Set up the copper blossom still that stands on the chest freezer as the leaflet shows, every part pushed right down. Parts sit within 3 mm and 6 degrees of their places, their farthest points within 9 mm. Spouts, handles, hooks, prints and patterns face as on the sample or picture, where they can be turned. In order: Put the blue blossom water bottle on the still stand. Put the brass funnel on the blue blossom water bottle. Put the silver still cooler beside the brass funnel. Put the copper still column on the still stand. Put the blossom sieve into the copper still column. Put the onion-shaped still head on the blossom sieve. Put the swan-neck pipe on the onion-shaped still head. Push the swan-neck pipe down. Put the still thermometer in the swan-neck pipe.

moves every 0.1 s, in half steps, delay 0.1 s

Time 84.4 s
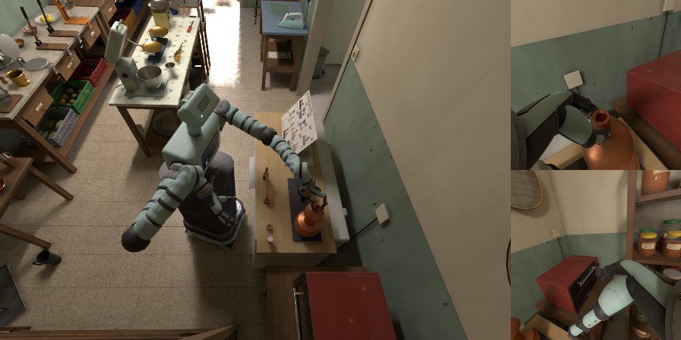C557 R488701336579561504507498400081t513490603i518589604m503590605e404704310 L581746360498584446400501506021t514478604i518445606m504445604e526727450

hold
hold
hold
hold
hold
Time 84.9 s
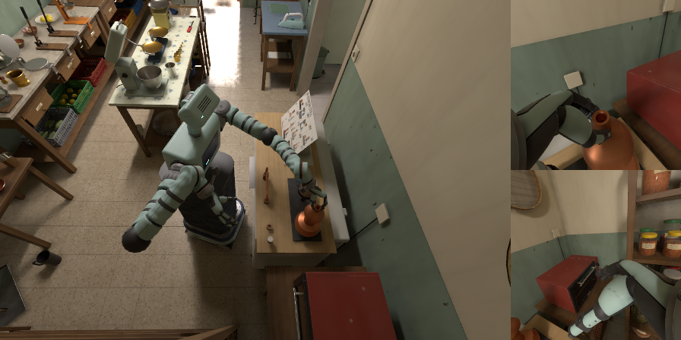C557 R488701335579561504507498400081t513490603i518589604m503590605e404704310 L581746360498584446400501506021t514478604i519444606m504445605e527727451

L498502502502500500500t502477491i498518493m500507497
L498504502t502472488i498521491m500508496
L498508502t503471487i498522491m500509496
L498512502t503471488
L500516502
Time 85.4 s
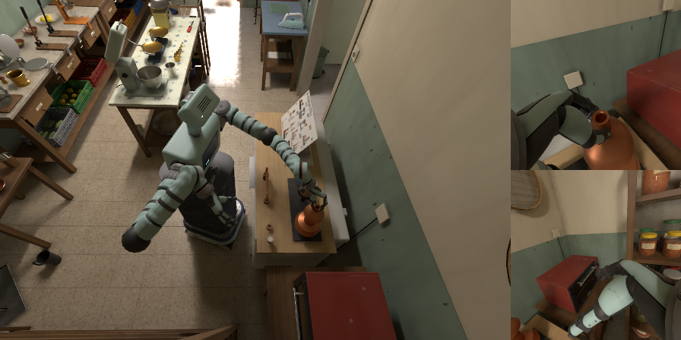C557 R488701335579561504507498400081t513490603i518589604m503590605e404704310 L581746359498584446400501506020t514478604i519445605m504445604e526727450

L500520502
L500524502
L500528502
L502532500
L502534500
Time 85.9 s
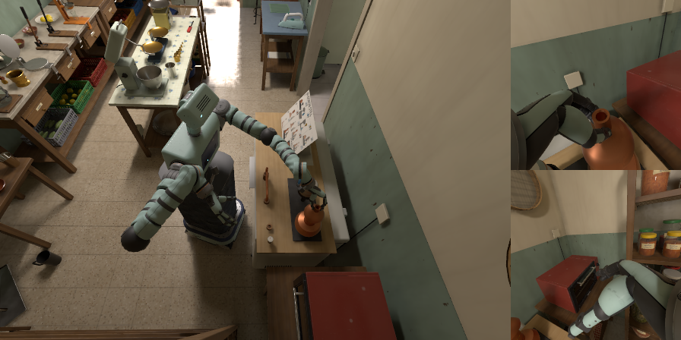C557 R488701336579561504507498400081t513490603i518589604m503590605e404704310 L580746360499584446400502506020t516477604i519444605m504445604e527728451

L502538500
L502542500
L506500499500500500500
L504496497501500504500
hold
